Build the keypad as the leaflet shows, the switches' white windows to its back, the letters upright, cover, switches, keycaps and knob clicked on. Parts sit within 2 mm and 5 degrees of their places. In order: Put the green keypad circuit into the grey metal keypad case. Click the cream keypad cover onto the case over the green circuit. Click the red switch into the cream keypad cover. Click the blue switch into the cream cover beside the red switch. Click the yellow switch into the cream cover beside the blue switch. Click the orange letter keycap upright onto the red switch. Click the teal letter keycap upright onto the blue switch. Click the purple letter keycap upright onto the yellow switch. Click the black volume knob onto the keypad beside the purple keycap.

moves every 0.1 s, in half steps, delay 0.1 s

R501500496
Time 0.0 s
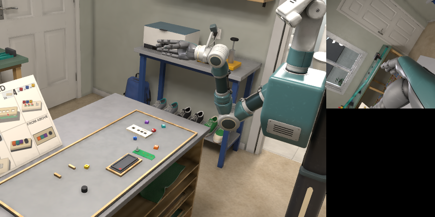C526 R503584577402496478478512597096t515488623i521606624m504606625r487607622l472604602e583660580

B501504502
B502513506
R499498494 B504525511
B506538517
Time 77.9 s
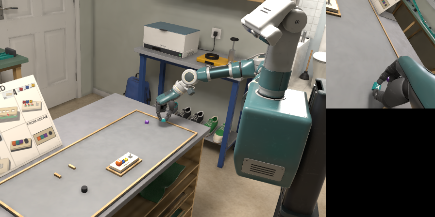C526 R509670588498600501401498484003t515533624i516559626m506544567r490540559l479540554e610598576

R459488405500524500500
R452498394500528500500m500500497l500501498
R450500390500530500500
R448500386500530500500m500501498r499501499l500501499
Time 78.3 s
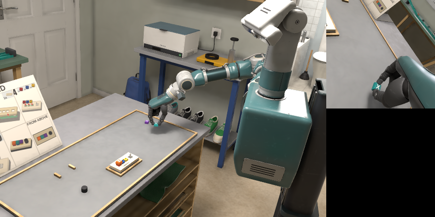C526 R500668568498600501400498502003t515533624i516559625m506544564r490541557l478541552e606598577

R446498382500532500500e406506515
R445500379500532500500e384504509
R445496379501532503500r500502499e369508499
R448500379500532500500
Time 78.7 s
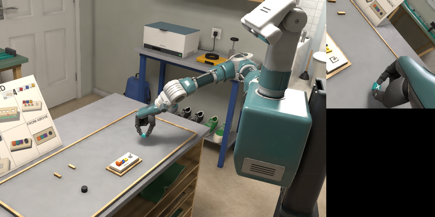C526 R487668539498600501404498527004t515533624i516559625m506545563r490542556l478542551e579601579

R447498380500532500500
R448500386500530500500
R454500395500528500500
R465500417502522501500e397518448
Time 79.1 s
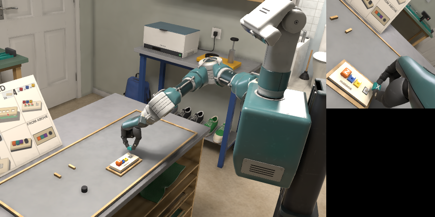C526 R476668516498600501412498548004t515533624i516559625m506545563r490543556l478542551e548607570

R477504442502516501500e431512459
R487506469e464510475
R496512488e490506493
R502510497
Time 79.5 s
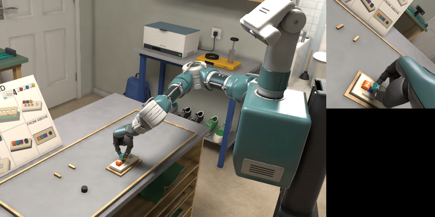C526 R472669508497600502416497554004t515533624i516559625m506545563r490543556l478542551e538609564

hold
hold
hold
R499502497500504500500
R499504497502506501500
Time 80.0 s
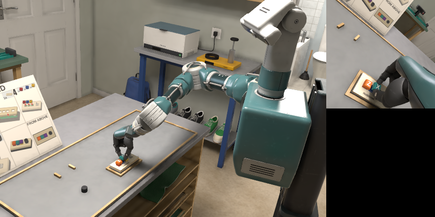C526 R473670508497600502416497554004t515533624i516559625m506545563r490543556l478542551e538609564

R499506497
R501508498
R501508498
R501506498
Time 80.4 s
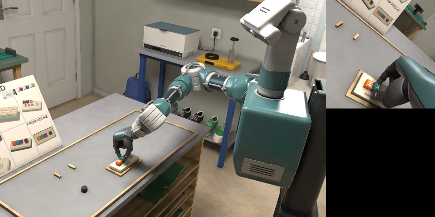C526 R472672508497600502417496556004t515533624i516559625m506545563r490543556l478542551e537611563

R501504498
R501504498
hold
hold
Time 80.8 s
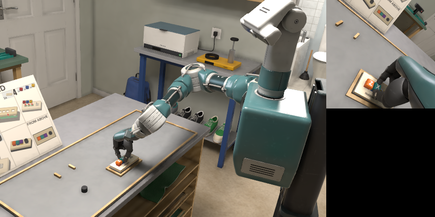C526 R472673508497600502417496556004t515533624i516559625m506545563r490543556l478542551e537611563

hold
R499500497
R499502497
R502504497
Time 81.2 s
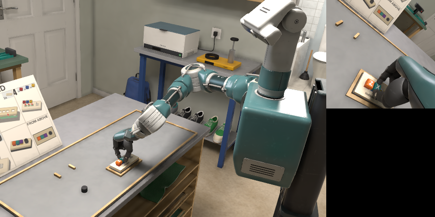C526 R472673508497600502417496556004t515533624i516559625m506545563r490543556l478542551e537611563

R502508497
R501512498t502511497
R501512498
R501512498
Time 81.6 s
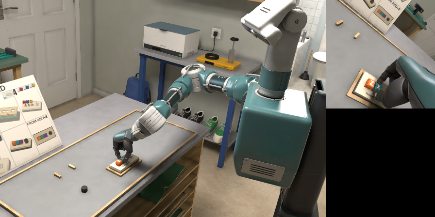C526 R472674508497600502417496556004t515533624i516559625m506545563r490543556l478542551e537612563

hold
hold
R501506498t502506499i501495499
R501502498t500501500i500500501
R501500498t500499500i500501500
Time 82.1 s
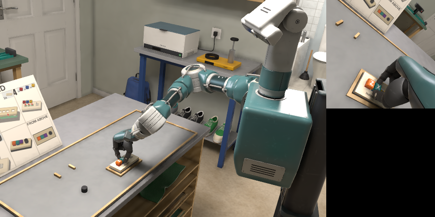C526 R472674508497600502417496556005t515532625i516559626m506545562r490543556l478542551e537612563

R502496497501500503500t500499500i500502500
R504490498502500508500t500498499i499502499
R506480499503500517500t500498500i499503500
R508470506505500525500t500493500i499509500m500499504r500498504l500499503
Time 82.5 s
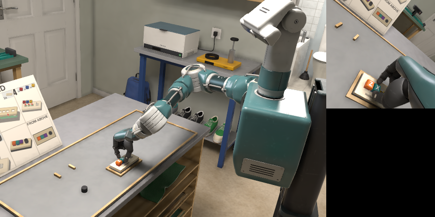C526 R472672508493600503417493556008t515530624i516561625m506545562r490543556l478542551e538612564

R510466517506498531500t501488500i500514500
R516474540509494536500t500486500i500515500m500499508r500498507l501498506e558490536
R522484566515492537500m500500506r500500504
R528490590520488531500t500495500m500500506r500500504l500500503
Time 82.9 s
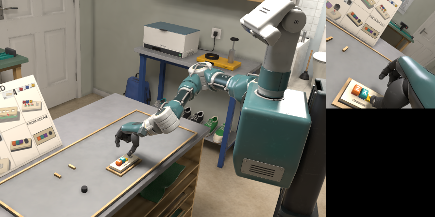C526 R474666517466594509421467551030t515516625i515578625m506543570r490541562l479539557e550611571

R531494607523486523500m500500504l500500502
R530496618522486510500r500500502e627468535
R529498620519486496500
R526500620513486482500r500499501l501500501
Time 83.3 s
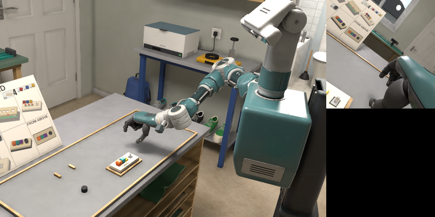C526 R479665539457588518420453538032t515514624i515579625m506543574r490541565l478539558e570607578

R525504622506488470500r500499501
R521504617497486466500
R520504609491486464500
R519504603486486468500
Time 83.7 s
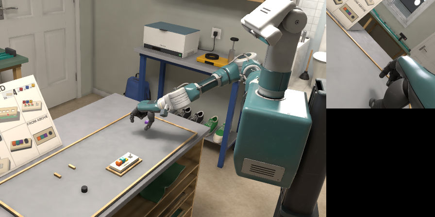C526 R485666565475595517409471528032t515514624i515579625m506543574r490540566l479539559e591600579

R519502596485486473500
R518502593486486478500e504486501
R519502589488486482500
R517504580489488488500
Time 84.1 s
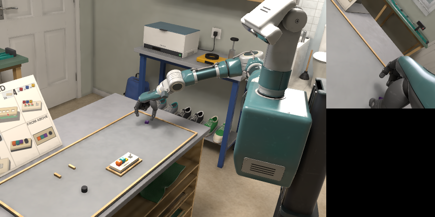C526 R489668586493600505403492521032t515514624i515579625m506543574r490540566l479539559e596597579

R512506557495490494500
R509510533497494498500
R505514511
R503514499
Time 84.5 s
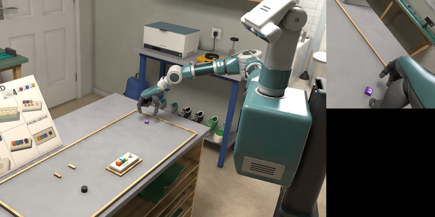C526 R492670598498600500401498516032t515514624i515579625m506543574r490540566l479539559e594597579

hold
hold
hold
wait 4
R499504497t500504500i500497500
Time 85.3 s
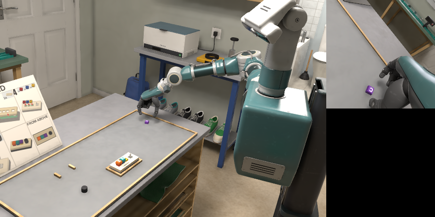C526 R492671597498600500401498516032t515514624i515579625m506543574r490540566l479539559e594597579

R498514496t500505500i500495500
R498522496501500498500t500505500i500495500
R501526498t500505500i500495500
R501526498t500504500i500495500
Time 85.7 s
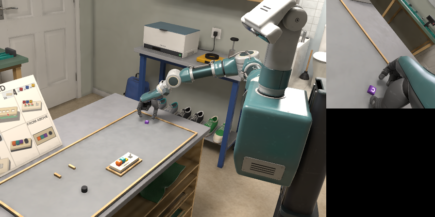C526 R491676597499600501401498516024t515519625i515573625m506543574r490540566l479539559e592598579

R502522497t500504500i500495500
R501516496t500504500i500495500
R501510498t500504500i500495500
Rt500505500i500495500
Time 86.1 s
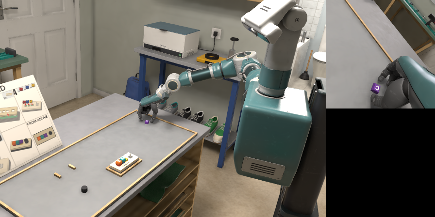C526 R491679597498600501401498515017t515523625i515568625m506543574r490540566l479539559e590599579

R502500497t500505500i500495500
Rt500505500i500495500
Rt499505500i500495500
Rt499505500i500495500
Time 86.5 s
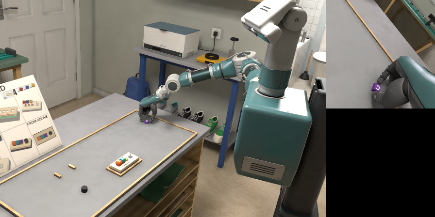C526 R491680597498600501401498515007t515530625i515561626m506543574r490540566l479539559e590599579

Rt500505500i501495500
Rt500502499i500498499
Rt501506498i501494498m500500499
Rt501510497i501490497m500500497r500500497l500500497
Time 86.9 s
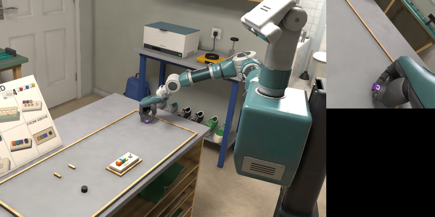C526 R491680597498600501401498515005t515532625i516560626m506543574r490540566l479539559e590599579

Rt501512496i502489496
R501496496m500500497r500500497
R501490496t501512496i502489496m500500497r500500497l501501498
R502480497m500500497l501501498
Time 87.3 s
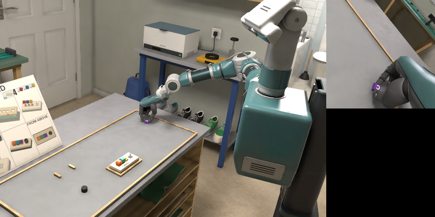C526 R491680597498600501401498515003t515533624i516558625m507544571r490540562l479539556e590599579

R502466497m500500497r500500497l500501498
R500454493502496501500
R496452478500482500500i502488496m500500497r500501497l500500498
R493460461500466500500
